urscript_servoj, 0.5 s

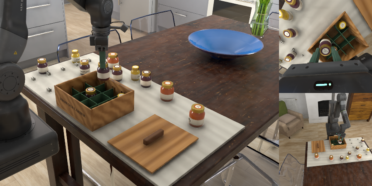R joints -14 27 101 0 52 52, 470 31 187, 0 0 -100, -62 -78 0, 38. Torso joints 447. Base. Camera -188 -888 697, 59 63 -50, 74 -67 2
servoj([-0.2359, 0.4741, 1.7625, -0.0013, 0.9009, 0.9062])
rq_move(166)
set_torso([0.447])
set_base([0.000, 0.000, 0.0000])

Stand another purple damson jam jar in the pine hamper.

servoj([-0.2376, 0.5018, 1.7830, -0.0012, 0.8522, 0.9083])
rq_move(255)
set_base([0.000, 0.000, -0.0003])
